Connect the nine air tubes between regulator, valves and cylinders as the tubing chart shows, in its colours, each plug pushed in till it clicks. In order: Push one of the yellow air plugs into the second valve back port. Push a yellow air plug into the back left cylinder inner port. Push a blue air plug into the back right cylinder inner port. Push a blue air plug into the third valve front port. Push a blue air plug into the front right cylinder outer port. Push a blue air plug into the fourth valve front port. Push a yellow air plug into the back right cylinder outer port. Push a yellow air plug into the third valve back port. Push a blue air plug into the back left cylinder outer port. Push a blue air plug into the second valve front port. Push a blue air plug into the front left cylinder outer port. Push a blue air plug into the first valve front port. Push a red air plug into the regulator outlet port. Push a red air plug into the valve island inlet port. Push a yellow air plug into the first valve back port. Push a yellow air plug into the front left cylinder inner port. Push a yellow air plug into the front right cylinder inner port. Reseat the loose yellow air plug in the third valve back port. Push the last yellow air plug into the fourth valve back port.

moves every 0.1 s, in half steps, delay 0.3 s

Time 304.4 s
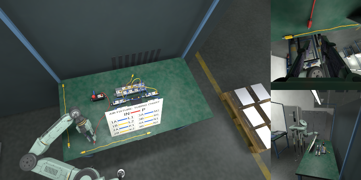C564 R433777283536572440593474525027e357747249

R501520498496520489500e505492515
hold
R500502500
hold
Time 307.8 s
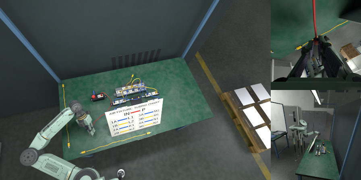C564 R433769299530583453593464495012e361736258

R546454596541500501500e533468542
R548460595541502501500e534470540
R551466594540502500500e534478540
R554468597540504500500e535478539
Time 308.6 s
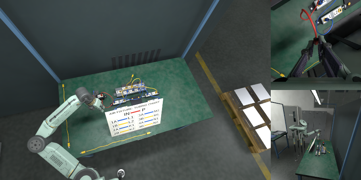C564 R451750337528596503593473475012e376723276

R559504599541510501500e532506536
R559516597540510500500e529512533
R554532590541510499500
R550548583540512497500
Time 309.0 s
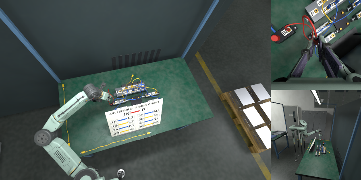C564 R461748355529593525592481465012e382722282

R542570568540514497500
R532586552537514497500e486562507
R519582530531512498500
R508564512521510497500
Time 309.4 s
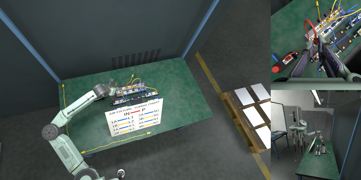C564 R474755376533581549588493453012e387730290

R504536501513506498500
hold
hold
hold
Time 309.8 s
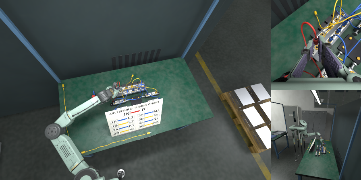C564 R478769381538570561584502446012e383740289

R501524498
R503544497
R503544497
R500528500
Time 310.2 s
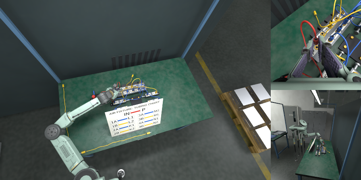C564 R478770381538569561584502445012e383741289

R500520500
R500518500
R500518500
R498518499
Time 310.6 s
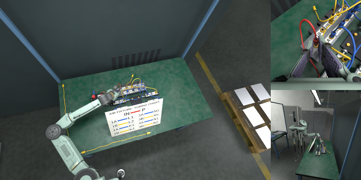C564 R478778381538569561584502445012e383745289

hold
hold
hold
R500514500
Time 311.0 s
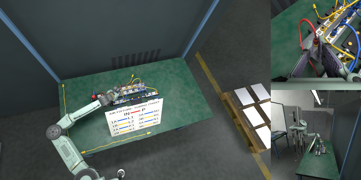C564 R478780381539568562584502445012e382747289

R500520500
R500526500e502500501
R499530502
R499528502
hold
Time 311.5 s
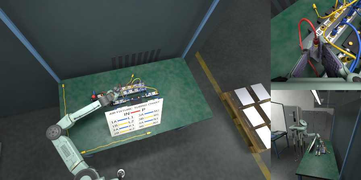C564 R478781381539568562584502445012e382747289

hold
R500514500
R500508500
R500502500
R500498500
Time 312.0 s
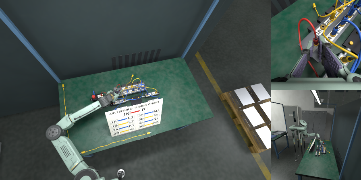C564 R478782381539567563584502445012e382747289

hold
R498498499
hold
hold
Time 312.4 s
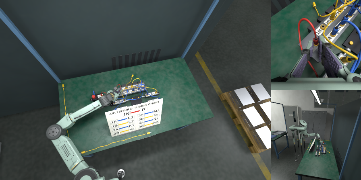C564 R478782381538569561584502445012e383746289

R498498499500500500512
hold
hold
hold
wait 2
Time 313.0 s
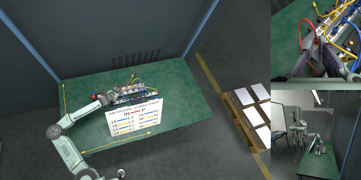C564 R478782381538569561584502445022e382746289

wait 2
R495490493
R489476482500500500503
R481454470
R479444466
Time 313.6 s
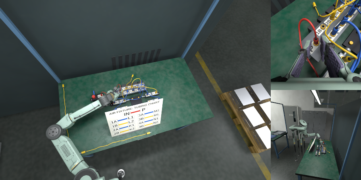C564 R478781380538569561584502445024e382745289

R486460477
hold
R500500500
hold
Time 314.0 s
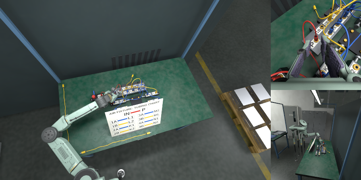C564 R474772375538569562584502445027e379742285

hold
hold
hold
hold
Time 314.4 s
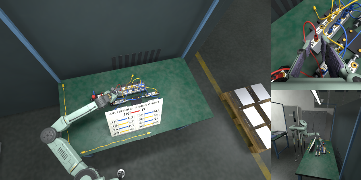C564 R474772374538569561584502445027e378741284

R499498504503500500500
R494494513507498501500
R490490523511498502500e497496497
R485484532516498503500e498494499
R481480540520498504500e498490496
R478474547524498505500e498492496
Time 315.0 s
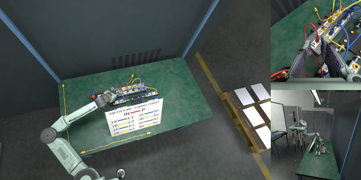C564 R473771376538567564584504446027e378741284

R475468550530498508500e497494495
R472460553535500509500e495498496
R471456554538502512500e495498496
R469450557541504514500e495492493
